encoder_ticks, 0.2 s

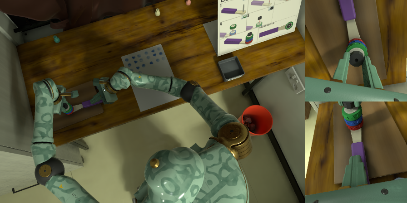R joints 64 14 -53 79 -127 69 -50, 602 51 43, 22 74 -63, 96 -28 0, 0. L joints 102 17 -92 52 -123 109 46, 648 165 85, -1 0 -100, -71 70 1, 25. Torso joints 250. Base. Camera 167 58 1223, 22 -17 -96, -63 -78 0
2776,2209,1450,2943,602,2836,1483,0,3207,2242,1001,2639,646,3284,2566,25,250,0,0,2048

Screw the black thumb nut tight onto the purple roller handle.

2776,2205,1445,2931,601,2836,1479,0,3208,2232,992,2624,657,3279,2260,14,251,0,0,2048
